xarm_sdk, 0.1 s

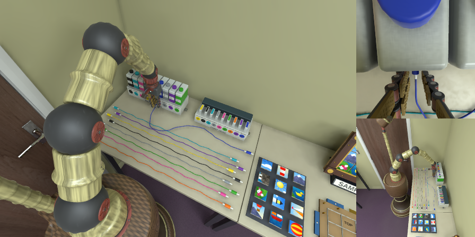R 662 176 878, 9 0 -100, 0 -100 0, 24. Base. Camera 60 -253 1708, 54 25 -80, 44 -90 2
arm.set_servo_cartesian([662.0, 175.8, 878.1, 179.8, -4.9, 0.3])
arm.set_gripper_position(156)
base.move(0.0, 0.0, 0.0)

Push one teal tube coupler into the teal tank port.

arm.set_servo_cartesian([660.4, 177.8, 882.0, 179.7, -4.9, 0.3])
base.move(-0.1, 0.0, 0.0)
